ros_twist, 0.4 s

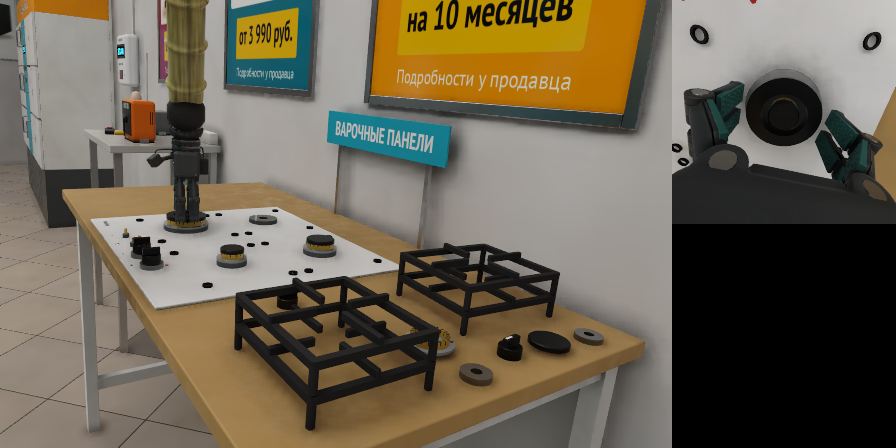R 654 -4 43, 0 0 -100, 42 91 0, 100. Base. Camera 69 -1113 344, 68 70 -24, 73 -68 7

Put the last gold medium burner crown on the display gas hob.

twist: {linear: {x: 0.001, y: -0.001, z: 0.042}, angular: {x: 0.00, y: 0.00, z: 0.00}}
gripper: {position: 0.100}
cmd_vel: {linear: {x: 0.000, y: 0.000}, angular: {z: 0.000}}
